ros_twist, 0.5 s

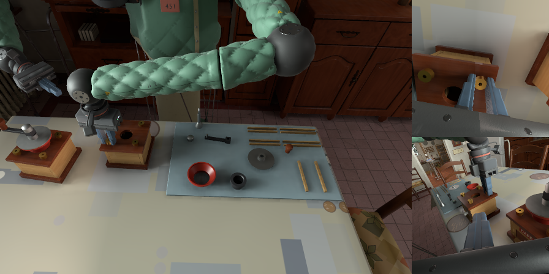R 324 -470 184, 70 68 -22, 70 -72 0, 0. L 515 -323 115, 0 0 -100, -37 -93 0, 18. Base. Camera 1078 -176 716, -63 19 -75, 26 97 3

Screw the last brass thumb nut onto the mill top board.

right_twist: {linear: {x: 0.000, y: 0.000, z: 0.000}, angular: {x: 0.00, y: 0.00, z: 0.00}}
right_gripper: {position: 0.000}
left_twist: {linear: {x: -0.001, y: 0.002, z: 0.000}, angular: {x: 0.00, y: 0.00, z: -2.07}}
left_gripper: {position: 0.014}
cmd_vel: {linear: {x: 0.000, y: 0.000}, angular: {z: 0.000}}
